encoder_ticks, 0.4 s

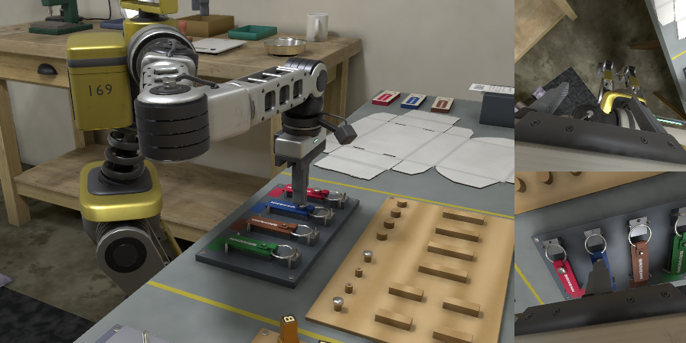R joints 83 100 -81 141 -88 90 -96, 247 -344 44, -1 0 -100, -67 -74 0, 0. L joints 14 130 43 127 -22 100 -124, 180 214 303, 0 0 -100, 0 -100 0, 110. Torso joints 422. Base. Camera -52 -1162 457, 24 89 -39, 96 -26 0
2988,3186,1125,3655,1050,3075,952,0,2207,3526,2541,3495,1793,3184,634,110,422,0,0,2048

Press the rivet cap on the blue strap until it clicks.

2974,3186,1111,3653,1030,3056,950,0,2204,3529,2542,3494,1793,3182,634,110,422,0,0,2048
